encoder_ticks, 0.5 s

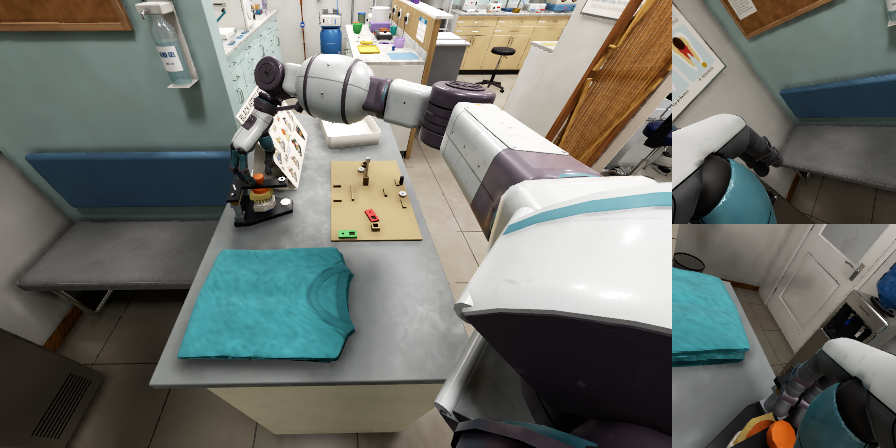R joints 100 57 -77 77 117 -77 -70, 763 -366 145, 1 0 -100, 8 100 0, 39, tips 22 29 153, 34 88 154, 9 88 155. L joints 106 39 -45 106 61 -110 49, 720 174 466, 1 0 -100, -100 0 -1, 119, tips 22 14 152, 30 -130 154, 6 -130 154. Torso joints 487. Base. Head -47 45. Camera 166 -60 574, 48 -51 -71, -73 -68 0
3186,2694,1172,2922,3380,1175,1248,39,22,29,153,34,88,154,9,88,155,3251,2488,1535,3254,2737,793,2600,119,22,14,152,30,-130,154,6,-130,154,487,0,0,2048,1515,2565

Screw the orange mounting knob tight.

3194,2614,1184,2811,3390,985,1015,39,22,29,153,33,88,154,9,88,155,3250,2487,1535,3254,2737,793,2601,119,22,14,152,30,-130,154,6,-130,154,487,0,0,2048,1515,2565
